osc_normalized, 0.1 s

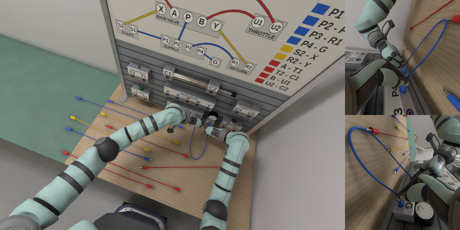R 673 -187 66, 57 8 -82, 0 100 10, 0, tips 14 37 105, 15 44 106, 6 38 53. L 674 -111 90, 53 -8 -84, 0 100 -10, 0, tips 13 -37 105, 14 -45 106, 6 -38 53. Base. Camera 256 -41 809, 50 7 -86, 31 -94 11

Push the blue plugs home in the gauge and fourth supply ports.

[0.000, 0.000, 0.000, 0.000, 0.000, 0.000, 0.99, 0.000, 0.000, 0.000, 0.000, 0.000, 0.000, 0.000, 0.000, 0.000, 0.000, 0.000, 0.000, 0.000, 0.000, 0.000, 1.00, 0.000, 0.000, 0.000, 0.000, 0.000, 0.000, 0.000, 0.000, 0.000, 0.000, 0.000, 0.000]
